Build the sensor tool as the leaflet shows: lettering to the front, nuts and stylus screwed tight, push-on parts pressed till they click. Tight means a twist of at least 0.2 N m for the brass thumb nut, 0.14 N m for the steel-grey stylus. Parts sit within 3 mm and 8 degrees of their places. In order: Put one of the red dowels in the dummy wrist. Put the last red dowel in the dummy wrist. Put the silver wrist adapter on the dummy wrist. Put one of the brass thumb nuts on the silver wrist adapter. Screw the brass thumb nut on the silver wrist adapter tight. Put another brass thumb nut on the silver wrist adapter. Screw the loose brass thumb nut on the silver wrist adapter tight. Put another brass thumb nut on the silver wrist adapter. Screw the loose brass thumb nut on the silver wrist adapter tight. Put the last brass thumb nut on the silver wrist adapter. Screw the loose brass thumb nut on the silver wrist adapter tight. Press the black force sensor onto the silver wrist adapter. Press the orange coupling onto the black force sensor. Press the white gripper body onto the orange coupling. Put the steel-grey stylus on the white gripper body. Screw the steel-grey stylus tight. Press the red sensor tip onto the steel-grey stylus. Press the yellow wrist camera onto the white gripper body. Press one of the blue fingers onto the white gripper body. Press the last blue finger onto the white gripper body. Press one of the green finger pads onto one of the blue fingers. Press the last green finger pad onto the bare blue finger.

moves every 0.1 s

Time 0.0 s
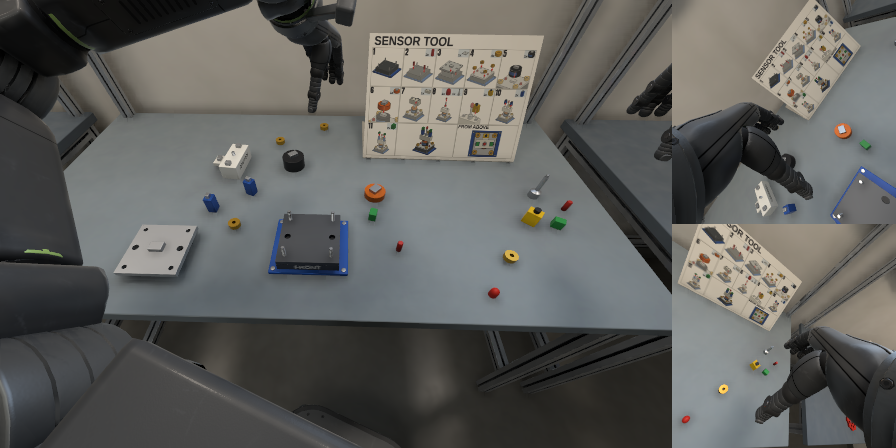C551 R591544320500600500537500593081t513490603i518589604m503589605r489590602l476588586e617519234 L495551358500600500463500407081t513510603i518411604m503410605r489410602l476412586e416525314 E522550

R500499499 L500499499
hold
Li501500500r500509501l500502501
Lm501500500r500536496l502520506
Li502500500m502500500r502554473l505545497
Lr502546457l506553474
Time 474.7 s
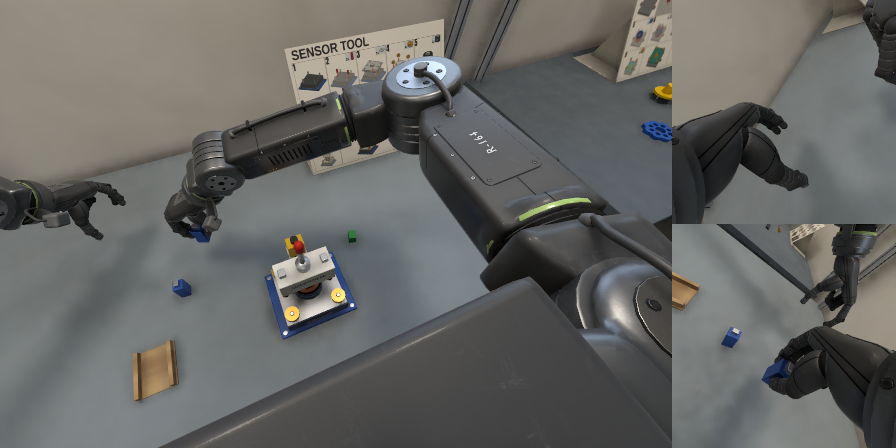C558 R433617318500600500400500501017t512524605i520553605m505554605r492534549l482534544e528555328 L389612323501600500496500400066t512500604i520422605m505421606r492466556l482467550e376541231 E477557

hold
hold
Rr499501500
hold
B499500500
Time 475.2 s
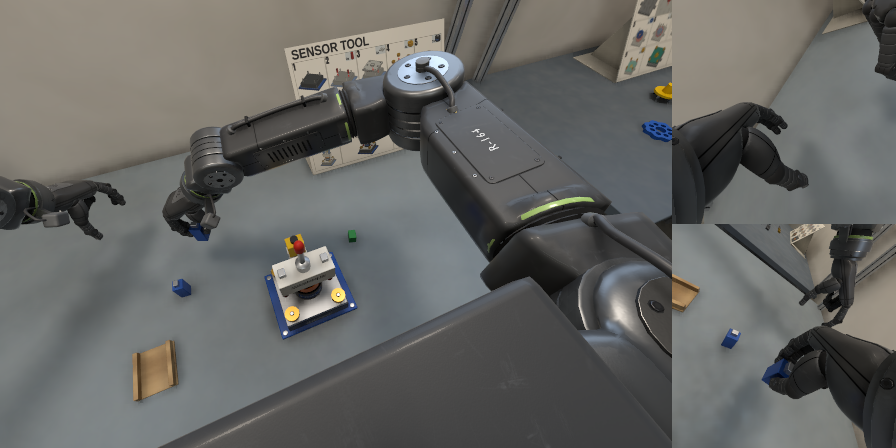C558 R433615318500600500400500501017t512524605i520553605m505554605r491535547l482535543e528554328 L389612323500600500496500400066t512500604i520422605m505421606r492466556l482467550e376541231 E477557

R501499500 B492500500
Rr500501499 B478500500
B462500500
B450500500
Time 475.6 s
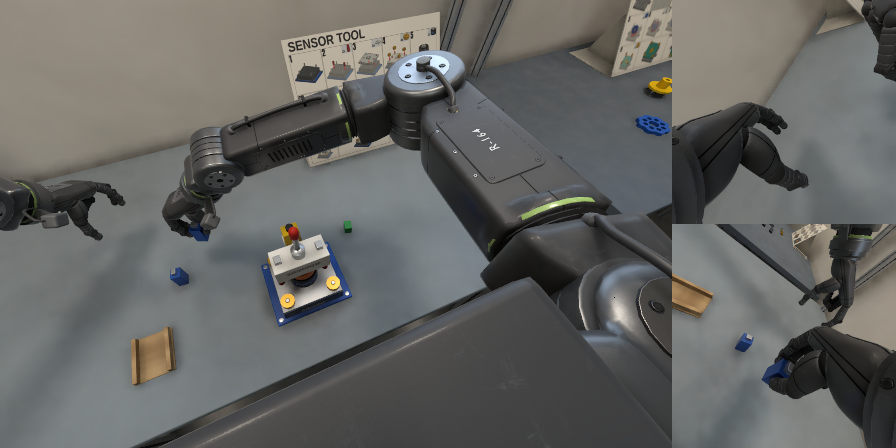C558 R433616317500600499400500501017t512524605i520553605m505554605r491536547l482535543e530553326 L390612322501600499496500400066t512500604i520422605m505421606r492466556l482467550e377541227 E477557

B442500500
B441500500
B445500501
B454500501
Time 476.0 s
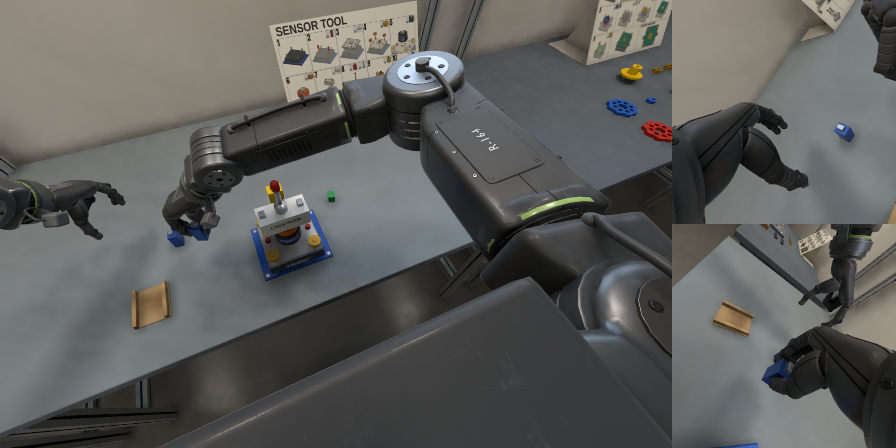C557 R432615319500600500400500501017t512524605i520553605m505554605r491536547l482535543e527554332 L389611324500600500496500400066t512500604i520422605m505421606r492466556l482467550e374541234 E477557

B466500500
B482500500
hold
hold
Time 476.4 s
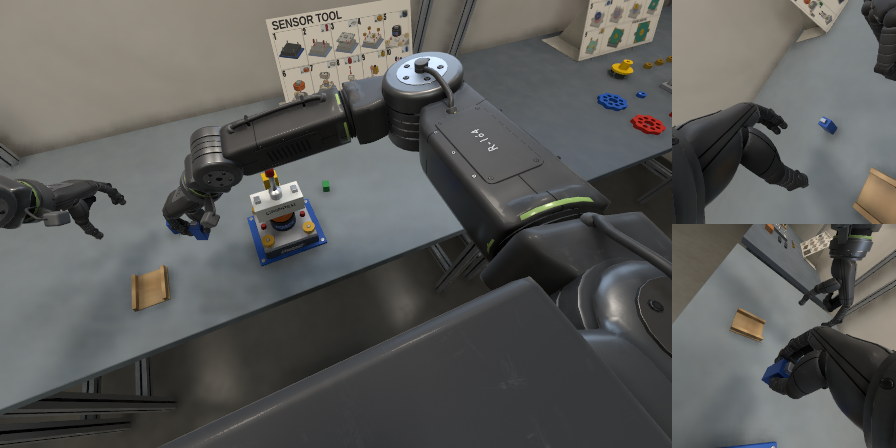C557 R432615319500600500400500501017t512524605i520553605m505554605r491536547l482535543e527554330 L389611324500600500496500400066t512500604i520422605m505421606r492466556l482467550e375541233 E477557

hold
hold
hold
hold
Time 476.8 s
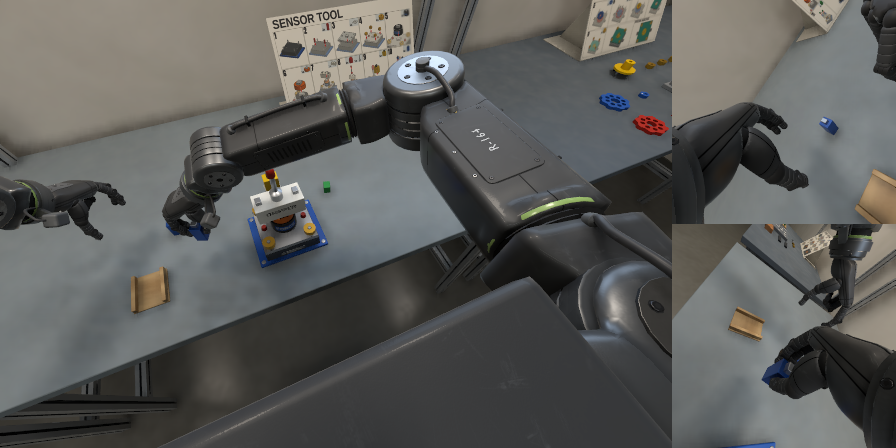C558 R433615318500600500400500501017t512524605i520553605m505554605r491536547l482535543e528554329 L389611323500600500496500400066t512500604i520422605m505421606r492466556l482467550e376541231 E477557

hold
R501500500
hold
hold
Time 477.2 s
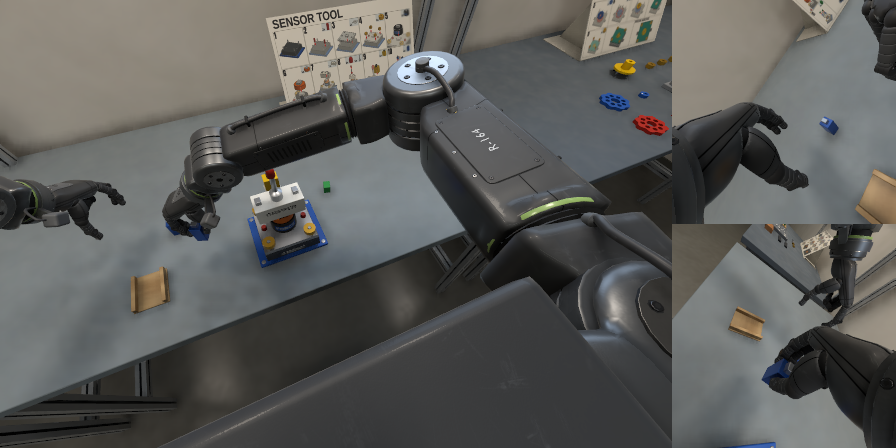C558 R433615318500600500400500501017t512524605i520553605m505554605r491536547l482535543e528554328 L389612323501600500496500400066t512500604i520422605m505421606r492466556l482467550e376541230 E477557

hold
R506486501500503500500
R512473504500508500500
R521456508500514500500
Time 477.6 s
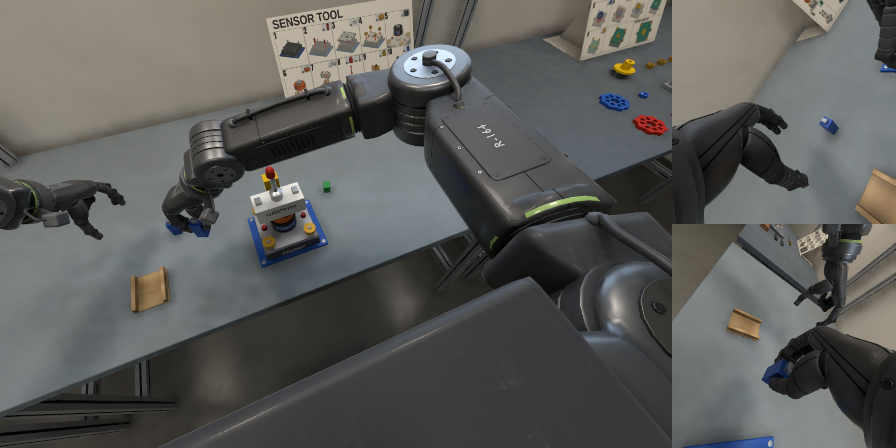C558 R435611319500600500400500505017t512524605i520553605m505554605r491536547l482535543e530552329 L389612323501600500496500400066t512500604i520422605m505421606r492466556l482467550e376541231 E477557

R529444511500520500500
R535438513500524500500e534463504
R539436514500527500500e534459501
R542437515500529499500
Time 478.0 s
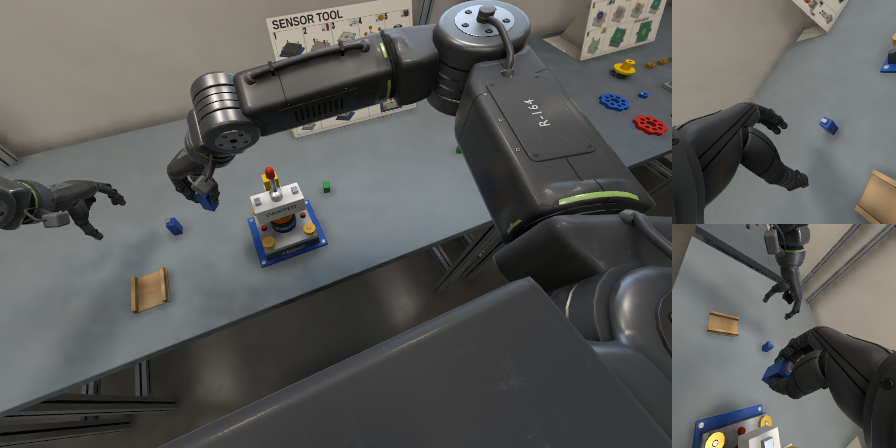C558 R445593323500600500405500531017t512524605i520553605m505554605r491536547l482535543e539542330 L389612323501600500496500400066t512500604i520422605m505421606r492466556l482467550e375541231 E477557

R544438517500531499500
R547441518500534499500
R551446520500536499500e535460489
R555457521500539499500e535453484
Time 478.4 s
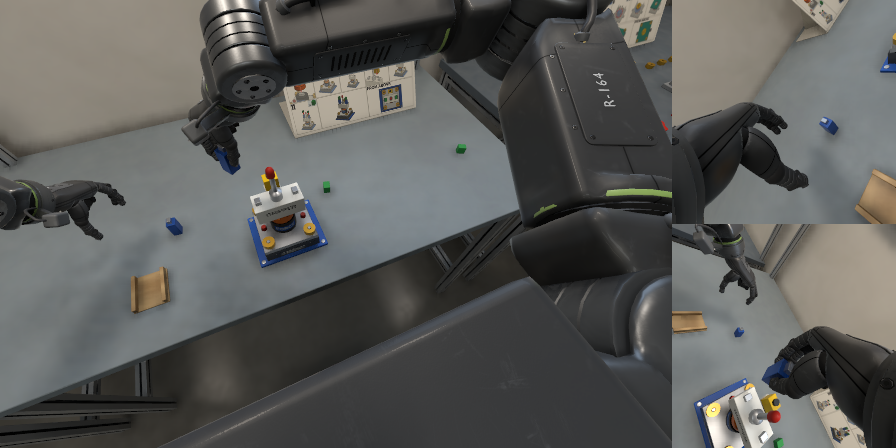C558 R457577328500600500419500558017t512524605i520553605m505554605r491536547l482535543e551530329 L389612323501600500496500400066t512500604i520422605m505421606r492466556l482467550e376541231 E477557

R557472522500541499500e533449479
R553498520500538499500e525456480
R545524518500532499500e515473486
R534547514500524499500e504496497
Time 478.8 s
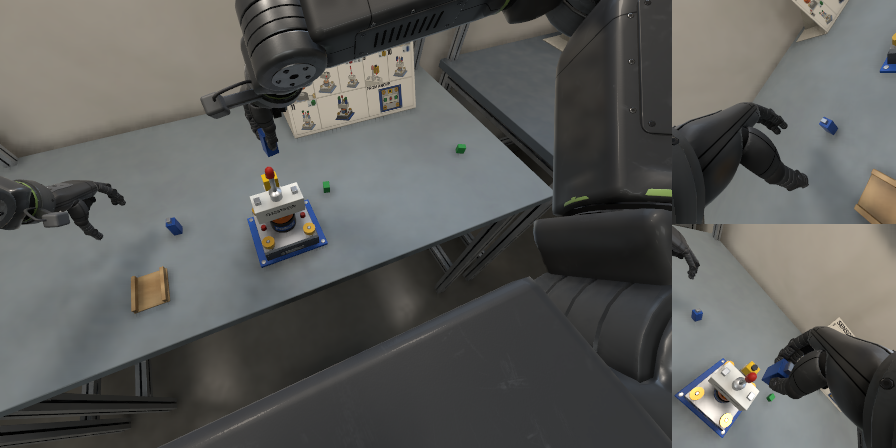C558 R474575336500600500451501587017t512524605i520553605m505554605r491536547l482535543e560516323 L389611323500600500496500400066t512500604i520422605m505421606r492466556l482467550e375541231 E477557

R523560510500516499500e496514506
R514559505500509499500e493523511
R507551501e490523511
R504538499e492520509
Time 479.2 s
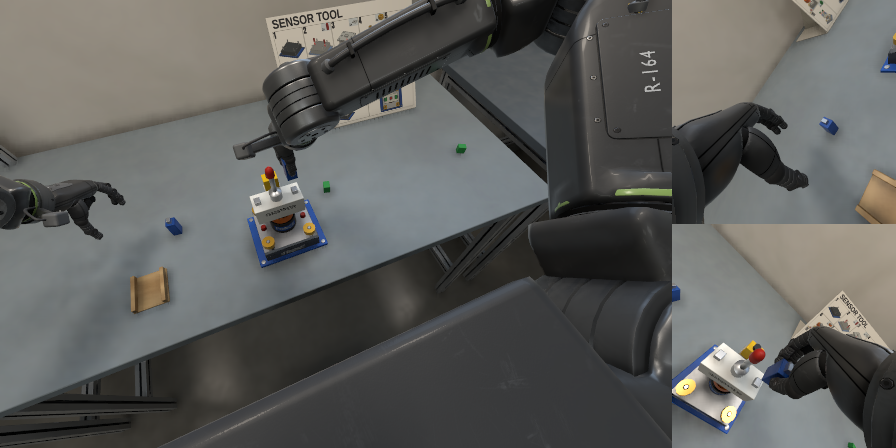C558 R479593338501600499461501592017t512524605i520553605m505554605r491536547l482535543e559521325 L389612323500600500496500400066t512500604i520422605m505421606r492466556l482467550e375541230 E477557

R502528499e492514506
R502518499
hold
R501503499
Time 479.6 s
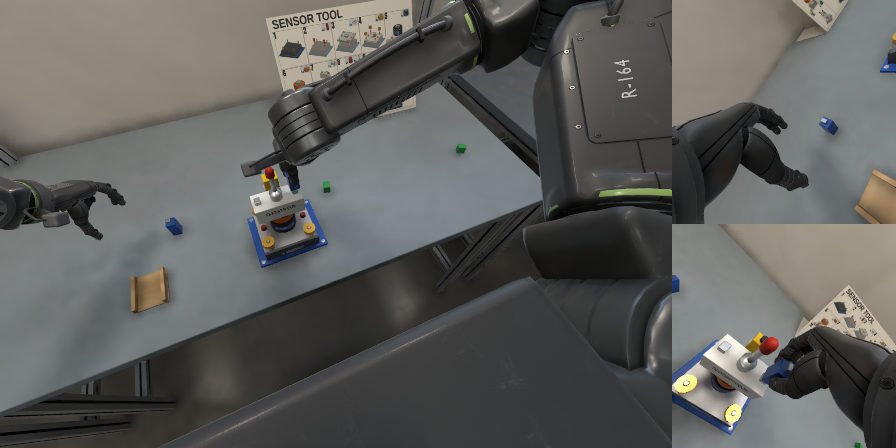C558 R479598338501600499461501592017t512524605i520553605m505554605r491536547l482535543e557525327 L389612323500600500496500400066t512500604i520422605m505421606r492466556l482467550e375541231 E477557

hold
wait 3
R501502499500501501500
R501504500500501502500t503522492i498488496m500491497
R501505500
